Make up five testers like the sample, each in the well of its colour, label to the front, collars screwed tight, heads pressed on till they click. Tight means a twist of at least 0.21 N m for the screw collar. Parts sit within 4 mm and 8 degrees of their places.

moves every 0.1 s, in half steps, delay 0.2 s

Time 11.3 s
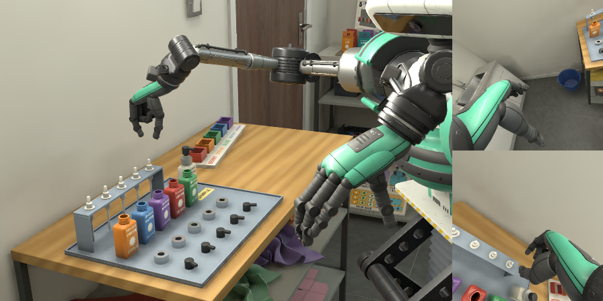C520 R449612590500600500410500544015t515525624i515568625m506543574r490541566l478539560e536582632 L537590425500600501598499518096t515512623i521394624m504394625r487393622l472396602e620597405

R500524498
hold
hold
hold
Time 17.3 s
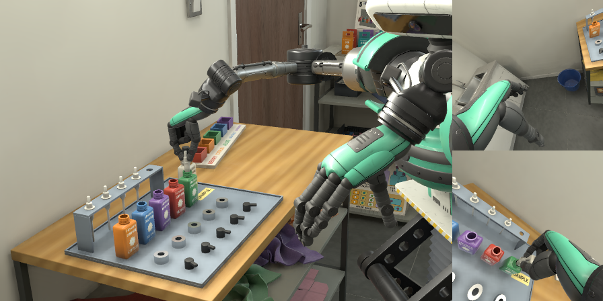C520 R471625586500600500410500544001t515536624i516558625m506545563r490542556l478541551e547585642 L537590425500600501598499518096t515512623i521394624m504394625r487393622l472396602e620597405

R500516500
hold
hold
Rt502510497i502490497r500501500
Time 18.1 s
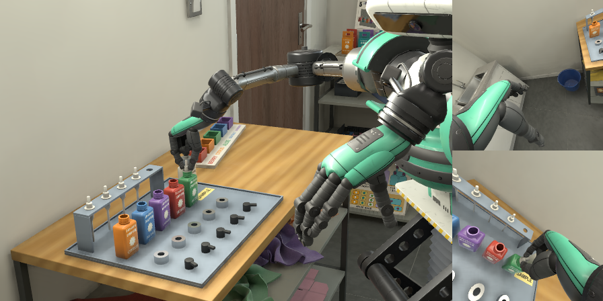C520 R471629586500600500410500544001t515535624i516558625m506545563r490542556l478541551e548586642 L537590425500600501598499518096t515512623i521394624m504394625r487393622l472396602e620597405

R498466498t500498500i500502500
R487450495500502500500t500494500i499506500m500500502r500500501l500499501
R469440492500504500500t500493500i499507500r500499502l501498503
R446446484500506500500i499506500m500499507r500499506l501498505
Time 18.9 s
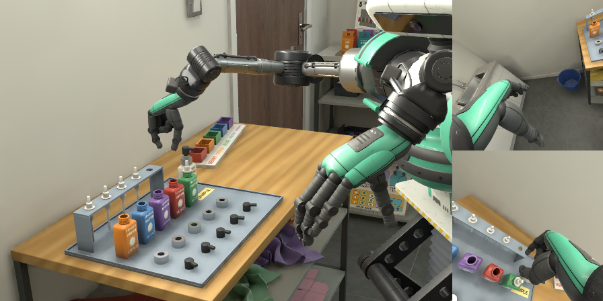C520 R458614582501600500412501547014t515526624i515568625m506544568r490540561l479539556e538584634 L537590425500600501598500518096t515512623i521394624m504394625r487393622l472396602e620597405

R437530480500504502500r500500502l500500502
R459540488r500500502
R478534496502502502500r500500502l501500502
R492522499r500500502
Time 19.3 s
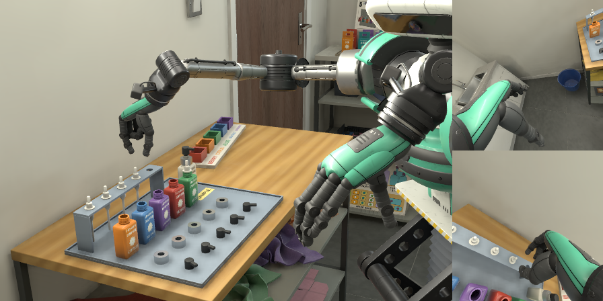C520 R444617577501600500414501550015t515526624i515569625m507543574r490540564l478539558e529584622 L537590425500600501598499518096t515512623i521394624m504394625r487393622l472396602e620597405

Rl500500501
R500500500
hold
hold
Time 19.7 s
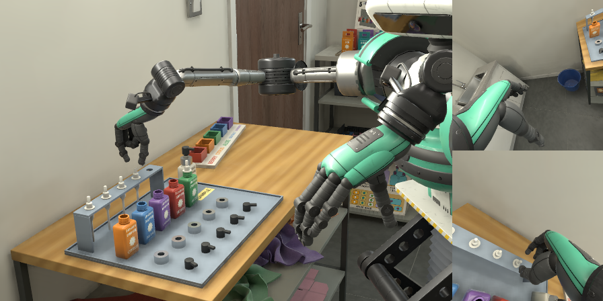C520 R442621576500600501414500551015t515526624i515569625m507543574r490540566l478539559e527586619 L537590425500600501598500518096t515512623i521394624m504394625r487393622l472396602e620597405

hold
R500516498
R503532496
R502540498
R502538500
R500524500
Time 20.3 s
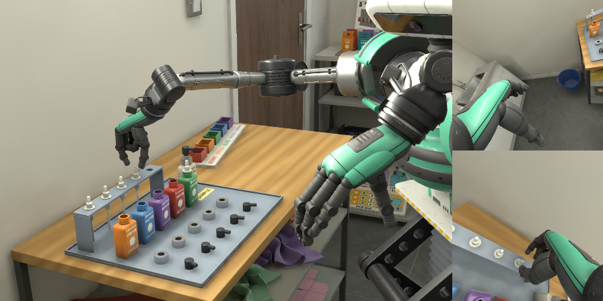C520 R442624576500600501414500551015t515526624i515569625m507543574r490540566l478539559e528587619 L537590425500600501598499518096t515512623i521394624m504394625r487393622l472396602e620597405

hold
hold
hold
hold
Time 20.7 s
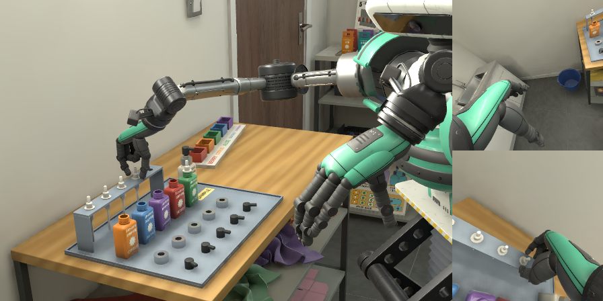C520 R442629576500600501414500551015t515526624i515569625m507543574r490540566l478539559e528589619 L537590425500600501598499518096t515512623i521394624m504394625r487393622l472396602e620597405

hold
R500498500
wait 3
R500498500t500504500i500495500
hold
Ri500495500
Rt500503500i500495500
Rt500503500i500495500
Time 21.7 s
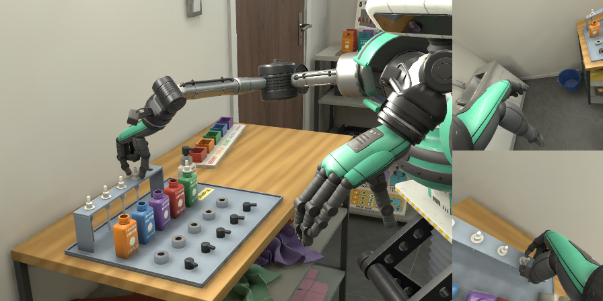C520 R442629576500600501414500551011t515528624i515565625m507543574r490540566l478539559e528589619 L537590425500600501598499518096t515512623i521394624m504394625r487393622l472396602e620597405

Ri500495500
Rt500503500i501495500
Rt500503500i501495500
Rt500503500
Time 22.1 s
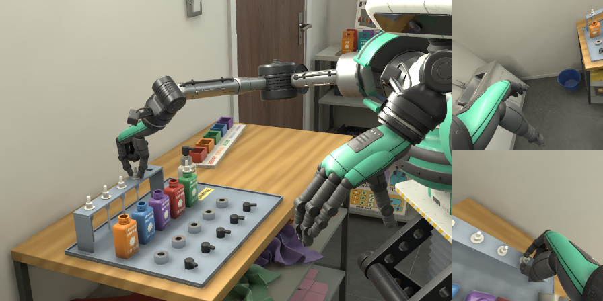C520 R442629576500600501414500551005t515532624i516560626m506543574r490540566l478539559e528589619 L537590425500600501598499518096t515512623i521394624m504394625r487393622l472396602e620597405

Rt500501500i500497499
Rt501505498i501493497m500500499r500500499l501500499
R502498500t501510497i502488496m500500497r500500497l501500497
R502482500t501512496i502487495
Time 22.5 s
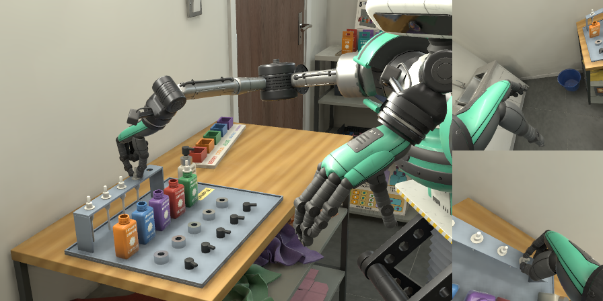C520 R442629576500600501414500551002t515533624i516558626m506543574r490540566l478539559e528589619 L537590425500600501598499518096t515512623i521394624m504394625r487393622l472396602e620597405

R500460500t501512496m500500497r500500497
R500430498t501513496i502487495m500500497r500500497l501501497e496472499
R502406498t501514496m500500497e493460497
R507396497m500500497r500500497e493458495
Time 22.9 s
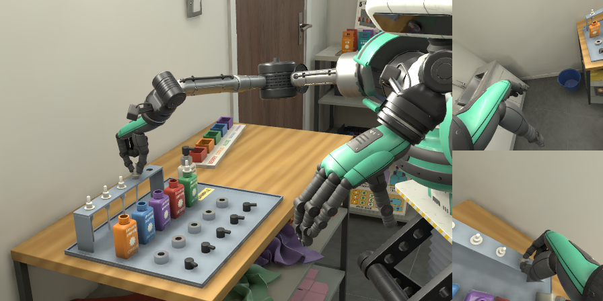C520 R442625576500600500414500551001t515534624i516555625m507544571r490540563l479539557e528588619 L537590425500600501598499518096t515512623i521394624m504394625r487393622l472396602e620597405

R517402495498500500500m500500497r500501497l500500498
R545424490m500500497l500500498
R572454485m500500497r500501498
R585492481
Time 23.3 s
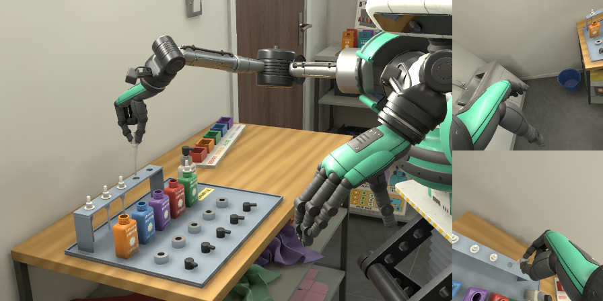C520 R444605575500600500414500551001t515534624i516556625m507544567r490540559l479540554e527580619 L537590425500600501598499518096t515512623i521394624m504394625r487393622l472396602e620597405

R581520480m500501498r500501498l500501499
R559538487
R534538492e513510517
R513526496m500500499r499501499l500501499
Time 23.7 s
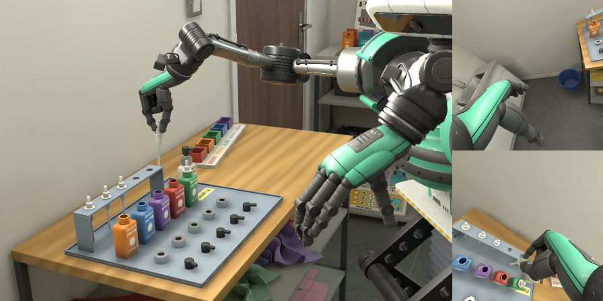C520 R460601572499600500414499551001t515534624i516556625m507544564r490541557l479540552e530580625 L537590425500600501598499518096t515512623i521394624m504394625r487393622l472396602e620597405

R504510499
hold
hold
R498516502501498494500
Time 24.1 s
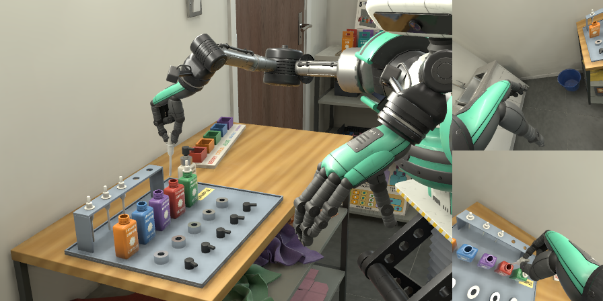C520 R464607571500600500414500551001t515534624i516556625m507545563r490542556l478541551e532582627 L537590425500600501598499518096t515512623i521394624m504394625r487393622l472396602e620597405

R497536504500498490500
R497550504
R500554502
R500552500
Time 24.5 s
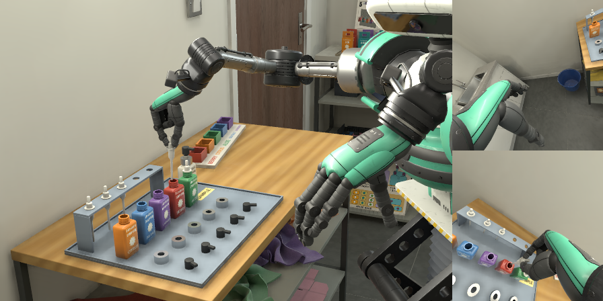C520 R464610571504600500414503550001t515534624i516556625m507545563r490542556l478542551e532583626 L537590425500600501598499518096t515512623i521394624m504394625r487393622l472396602e620597405

R500548500
R500542500500500500500
R500538500
R500534500
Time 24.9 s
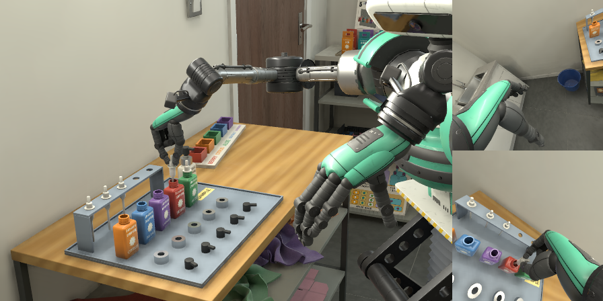C520 R464621571505600500414504550001t515534624i516556625m507545563r490542556l478542551e533587627 L537590425500600501598499518096t515512623i521394624m504394625r487393622l472396602e620597405

R500528500
R500516500
hold
hold
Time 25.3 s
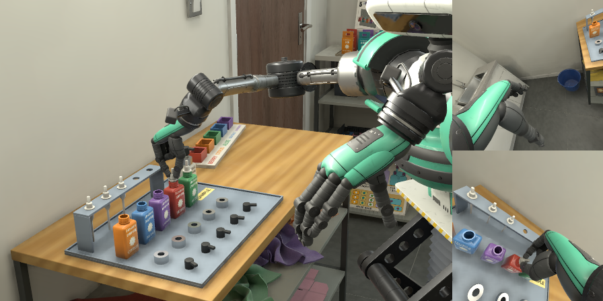C520 R464629571505600500414504550001t515534624i516556625m507545563r490542556l478542551e534590627 L537590425500600501598499518096t515512623i521394624m504394625r487393622l472396602e620597405

Rt502511497i502490497e500492502
R500500500t501504499i501497499
R500498500t500499500i500501500
R500496500t500498500
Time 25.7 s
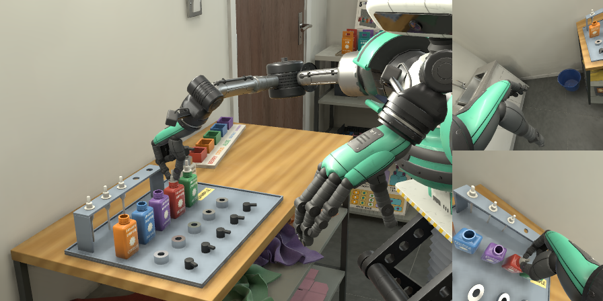C520 R464629571505600500414504550001t515534624i516556625m507545563r490542556l478542551e534589628 L537590425500600501598499518096t515512623i521394624m504394625r487393622l472396602e620597405

R500484500t500498500i499501500
R498468500t500498500i499502500
R488448498500496502500t500495500i499507500m500500502r500499501l500499501
R477438494500494502500t500493500i499510500m500499505r500497503
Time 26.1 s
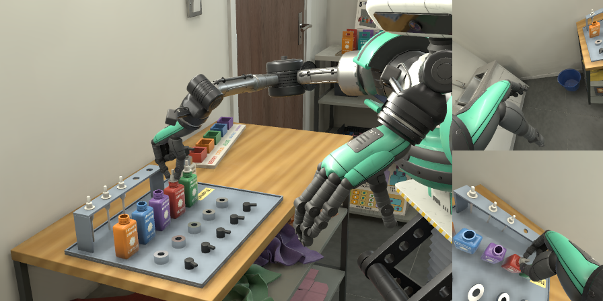C520 R464628571505600500414504550004t515532624i516558626m507545563r490542556l478542551e534588628 L537590425500600501598499518096t515512623i521394624m504394625r487393622l472396602e620597405

R454444485502492502500t500495500m500499504r500498506l501498505
R433460479502492502500m500499507l501499504
R421474477499490504500
R419486477499490506500m499500505r500500502l500500502
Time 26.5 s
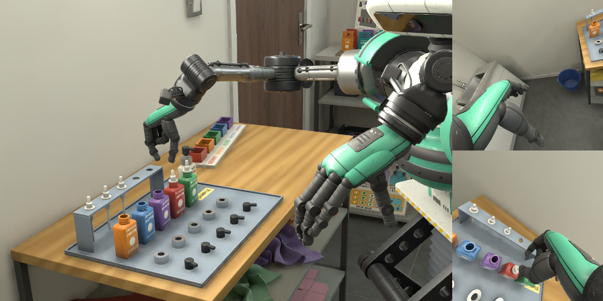C520 R458617570504600500412503547014t515526624i515567626m507544567r490540559l478540553e531585624 L537590425500600501598500518096t515512623i521394624m504394625r487393622l472396602e620597405

R426508480499490506500r500500502e474492454
R438530482499492504500m500500502l500500502
R459540490r500500502
R479536494501498504500r500500502l500500502
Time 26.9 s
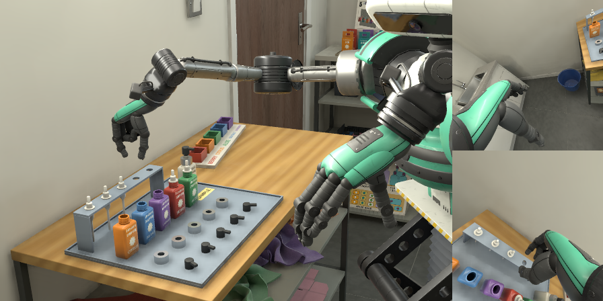C520 R442614564502600500409502540015t515525624i515569626m506543573r490540563l478539556e524583613 L537590425500600501598499518096t515512623i521394624m504394625r487393622l472396602e620597405

R492522499r500500502
hold
Rl501500501
hold
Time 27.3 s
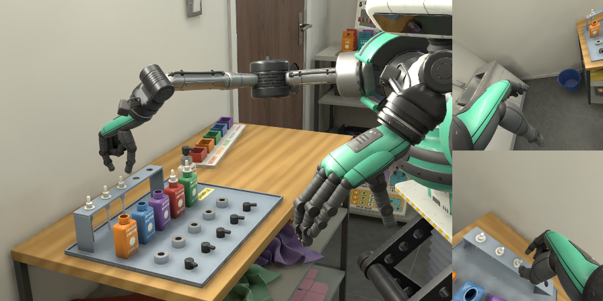C520 R436621563500600500408500538015t515525624i515569626m507543574r490540565l478539559e523585610 L537590425500600501598499518096t515512623i521394624m504394625r487393622l472396602e620597405

R500502500
R500516500
R500530500
R500538500
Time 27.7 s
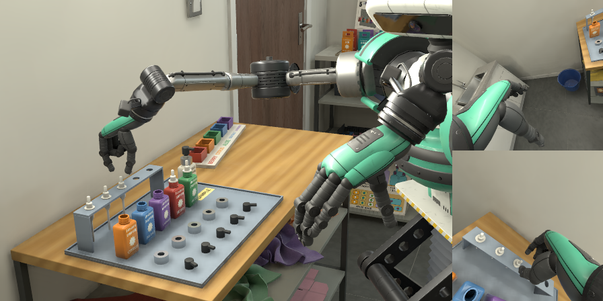C520 R436621563500600500408500538015t515525624i515569626m507543574r490540566l479539559e523585610 L537590425500600501598499518096t515512623i521394624m504394625r487393622l472396602e620597405

R502536500498500500500
R502522500
hold
hold
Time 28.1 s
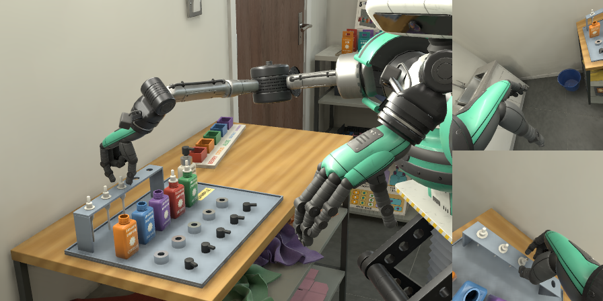C520 R436628563500600500408500538015t515525624i515569626m507543574r490540566l479539559e523588610 L537590425500600501598499518096t515512623i521394624m504394625r487393622l472396602e620597405

hold
Rt500505500i500494500
R500498500
Ri500493500
R500500500t500504500i501493500
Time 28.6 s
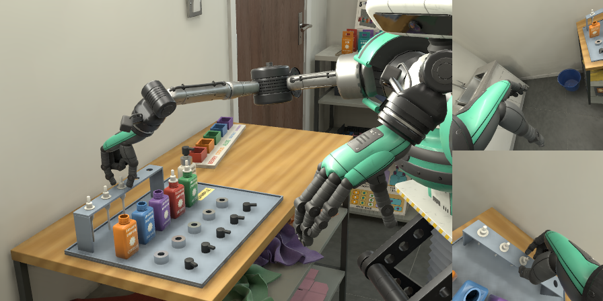C520 R436629563500600500408500538014t515526624i515568626m507543574r490540566l479539559e524589610 L537590425500600501598499518096t515512623i521394624m504394625r487393622l472396602e620597405

Rt500503500i501493500
Rt500503500i501493499
Rt500504500
Rt500504500i500499499
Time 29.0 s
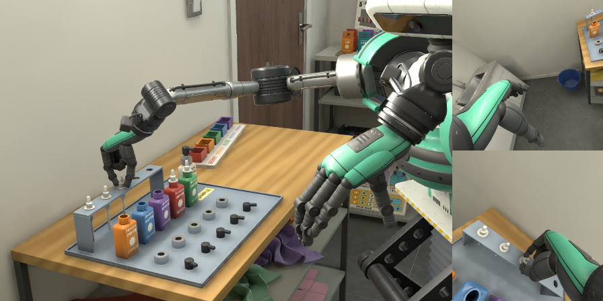C520 R436629563500600500408500538004t515532624i516559626m507543574r490540566l479539559e524589610 L537590425500600501598499518096t515512623i521394624m504394625r487393622l472396602e620597405

Rt500503499i501494498
Rt501508497i502489496m500500498r500500498l500500498
Rt501513495i503483494m500500497r500500497
R500496500m500500497l501500497
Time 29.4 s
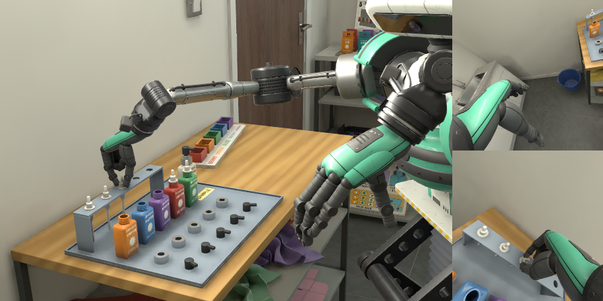C520 R436629563500600500408500538002t515533625i516558626m507543574r490540566l479539559e524589610 L537590425500600501598499518096t515512623i521394624m504394625r487393622l472396602e620597405

R500480500m500500497r500500497
R502458500m500500497r500500497l501501498
R502430500t502513496i502486495m500500497l500500498
R502408500m500500497r500500497l500500498e493458495
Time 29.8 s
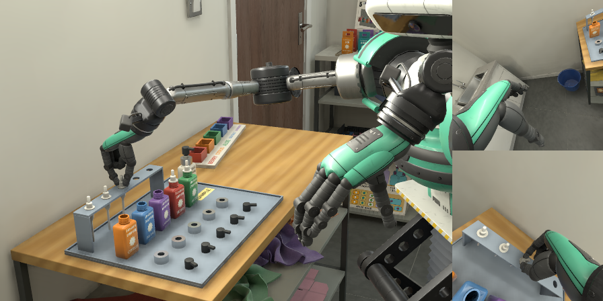C520 R436628563500600500408500538001t515534624i516555625m507543571r490540563l479539557e523588610 L537590425500600501598499518096t515512623i521394624m504394625r487393622l472396602e620597405

R507398497e493452495
R518402493m500500497r500501497l500501498
R544426484
R568452476
